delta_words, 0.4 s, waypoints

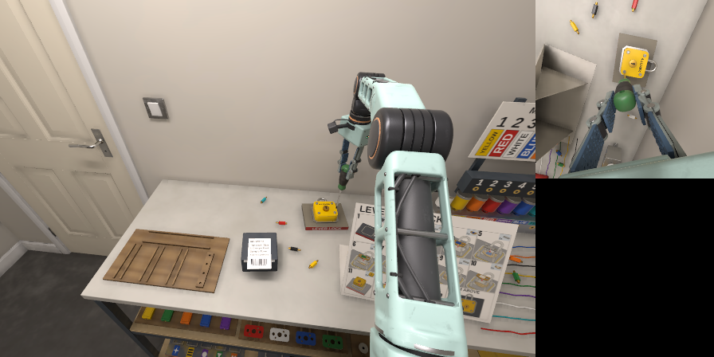R 266 499 654, -1 100 0, -44 0 90, 31. Base. Camera 774, 0 63 77, 100 0 0

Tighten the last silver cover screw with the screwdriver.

R left 2 down 19 near 1 ccw 26 close 31 B500500500
